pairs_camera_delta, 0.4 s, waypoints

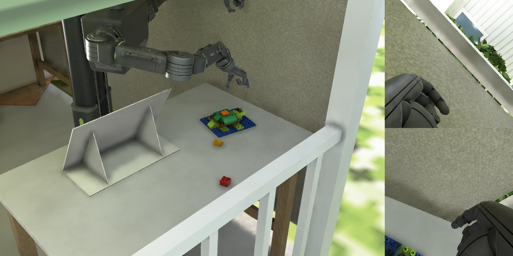R 191 -171 1935, 3 87 50, 96 -17 23, 56, tips 13 -7 104, 12 88 104, 5 36 62, -8 34 55, -18 33 50. L 199 -512 2003, 43 86 26, -74 18 65, 11, tips 14 -22 90, 14 -56 91, 5 -37 62, -8 -34 55, -18 -33 50. Base. Camera 1077, 0 -84 -55

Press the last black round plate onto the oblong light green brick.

R: position x=-31 y=-47 z=-26 rotation rx=+2.8 ry=-6.5 rz=-2.1 grip=+4 thumb thumb_x=-1 thumb_y=-4 thumb_z=+0 index index_x=+0 index_y=+1 index_z=+0 middle middle_x=+0 middle_y=+1 middle_z=-1 ring ring_x=+0 ring_y=+0 ring_z=+0 little little_x=-1 little_y=+0 little_z=-1 | L: position x=+0 y=+0 z=+0 rotation rx=+0.2 ry=-0.4 rz=+0.0 grip=-1 thumb thumb_x=+0 thumb_y=+0 thumb_z=-1 index index_x=+1 index_y=+1 index_z=+0 middle middle_x=+0 middle_y=+0 middle_z=-1 ring ring_x=+0 ring_y=+0 ring_z=+0 little little_x=+0 little_y=+0 little_z=-1 | base forward=+0 left=+0 turn_left=+0.0
